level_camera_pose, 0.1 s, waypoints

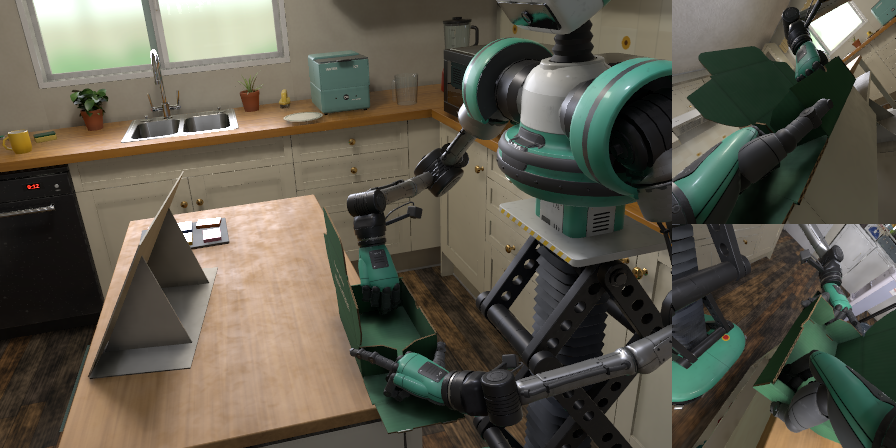R 54 641 1055, -6 97 22, 21 23 -95, 3, tips 17 31 124, 25 49 122, 5 49 123, -10 41 59, -21 41 54. L 55 676 822, -47 80 38, 61 60 -52, 0, tips 113 -54 58, 21 -44 62, 6 -46 61, -18 -145 97, -24 -37 54. Base. Camera 1516, -3 39 92, 100 8 0
R513660514494597522521523405003t500500500i500500500m500500500r500500500l500500500 L514669456453580538561560448000t500500500i500500500m500500500r500500500l500500500 B500500500

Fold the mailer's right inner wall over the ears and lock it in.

R514661514494598521522522405000t502534485i494487494m500489494r500501497l500500498 L514671455453579538560561448000t497496505i500502502m500501502r504499499l500499501
